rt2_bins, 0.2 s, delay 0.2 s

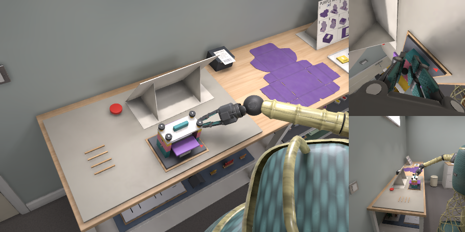R 570 -425 105, 53 63 -57, -80 13 -59, 17. Base. Camera 130 248 1097, 43 -46 -78, -65 -76 10

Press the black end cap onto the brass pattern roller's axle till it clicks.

0 129 131 127 128 128 128 236 128 128 128
